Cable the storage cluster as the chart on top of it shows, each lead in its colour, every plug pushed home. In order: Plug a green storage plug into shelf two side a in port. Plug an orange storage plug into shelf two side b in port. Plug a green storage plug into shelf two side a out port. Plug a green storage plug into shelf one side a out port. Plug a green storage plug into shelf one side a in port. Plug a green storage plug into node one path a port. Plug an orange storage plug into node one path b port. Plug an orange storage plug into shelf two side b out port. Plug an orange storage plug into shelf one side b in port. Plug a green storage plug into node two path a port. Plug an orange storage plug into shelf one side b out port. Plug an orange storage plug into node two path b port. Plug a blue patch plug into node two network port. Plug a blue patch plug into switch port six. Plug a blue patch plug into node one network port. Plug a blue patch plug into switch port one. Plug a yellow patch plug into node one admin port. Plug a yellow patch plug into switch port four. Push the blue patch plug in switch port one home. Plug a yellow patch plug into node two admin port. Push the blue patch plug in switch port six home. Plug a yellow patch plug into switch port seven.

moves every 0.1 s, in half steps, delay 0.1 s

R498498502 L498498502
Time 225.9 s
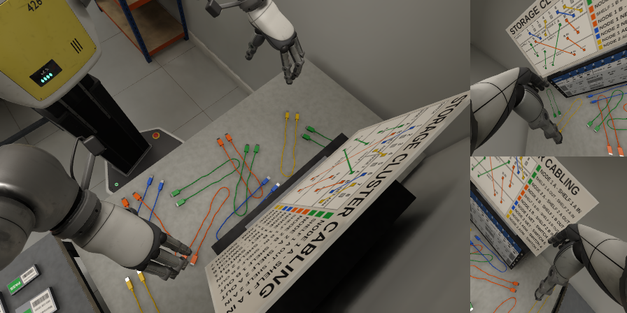C568 R461623258500600500586500448104t509490633i525612635m507613635r489613631e369599228 L519625359500600500415500552104t509510633i525388635m507387635r489387631e496605457

B500503498
B500511493
R498498502 B500523487
B499534480
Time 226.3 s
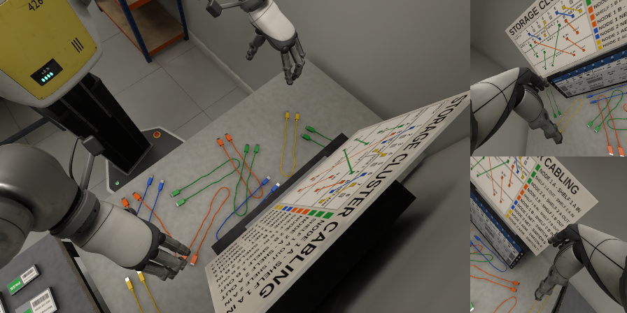C568 R461623258500600501585500447104t509490633i525612635m507613635r489613631e368599229 L519625358500600501415500553104t509510633i525388635m507387635r489387631e498605457

B499544474
L502500510 B500552469
B500559466
B500563463
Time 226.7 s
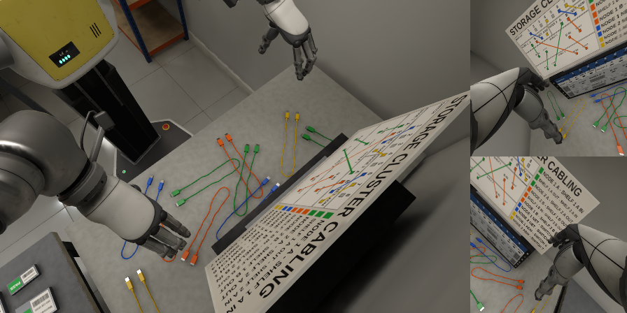C568 R461622269500600500580500440104t509490633i525612635m507613635r489613631e367599244 L528625363500600500420500560104t509510633i525388635m507387635r489387631e512605462

B501565461
B501565461
B500563463
B500559465
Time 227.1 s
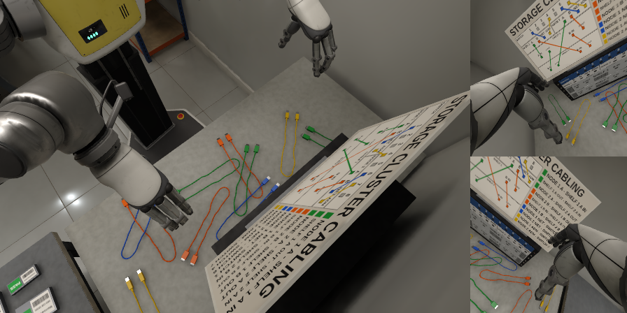C568 R463623281500600500573500431104t509490633i525612635m507613635r489613631e365599268 L540625367500600500427500569104t509510633i525388635m507387635r489387631e535605467

B500553469
B500545473
B499536478
B499526485
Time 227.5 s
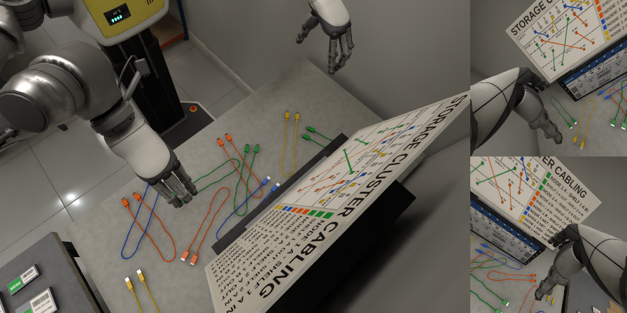C568 R465622291500600500566500425104t509490633i525612635m507613635r489613631e367599287 L550625370500600500434500575104t509510633i525388635m507387635r489387631e555605469

B500515492
hold
hold
hold
